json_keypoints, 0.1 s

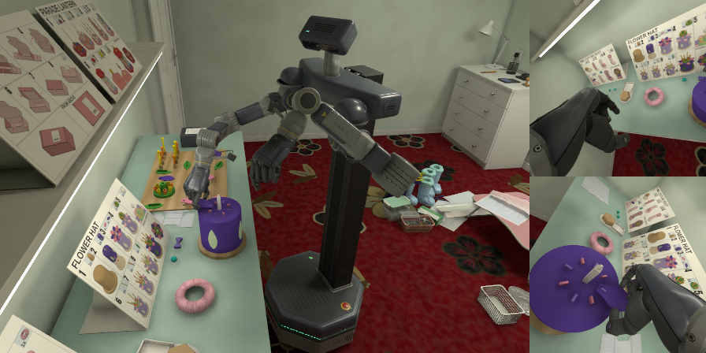R 563 68 982, 3 -4 -100, 63 78 -1, 26, tips 16 19 107, 17 75 108, 6 45 64, -10 42 57, -22 42 52. L 433 360 1220, 0 0 -100, -96 -26 0, 26, tips 15 -18 125, 15 -75 126, 6 -44 74, -10 -40 66, -22 -39 60. Base. Camera 736 1095 1730, -32 -79 -53, -93 38 0
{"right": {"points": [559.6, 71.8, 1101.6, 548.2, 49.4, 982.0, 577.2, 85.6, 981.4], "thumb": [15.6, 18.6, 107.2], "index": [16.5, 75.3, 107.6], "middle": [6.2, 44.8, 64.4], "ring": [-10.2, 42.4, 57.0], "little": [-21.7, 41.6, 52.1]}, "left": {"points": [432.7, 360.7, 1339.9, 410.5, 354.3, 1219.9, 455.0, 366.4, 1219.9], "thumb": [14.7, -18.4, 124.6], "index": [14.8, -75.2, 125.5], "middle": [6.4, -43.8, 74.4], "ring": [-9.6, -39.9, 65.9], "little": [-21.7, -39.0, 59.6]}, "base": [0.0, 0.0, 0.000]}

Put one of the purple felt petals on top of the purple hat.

{"right": {"points": [560.9, 72.7, 1097.7, 554.2, 56.3, 978.0, 573.7, 80.6, 977.6], "thumb": [15.6, 22.1, 106.6], "index": [17.1, 70.9, 106.5], "middle": [6.2, 44.8, 64.5], "ring": [-10.3, 42.6, 56.7], "little": [-21.3, 41.6, 52.1]}, "left": {"points": [432.7, 360.5, 1339.9, 410.3, 354.1, 1219.9, 455.2, 366.3, 1219.9], "thumb": [14.8, -18.0, 124.5], "index": [14.7, -75.1, 125.5], "middle": [6.4, -43.8, 73.8], "ring": [-9.6, -39.9, 65.6], "little": [-21.5, -39.0, 59.7]}}
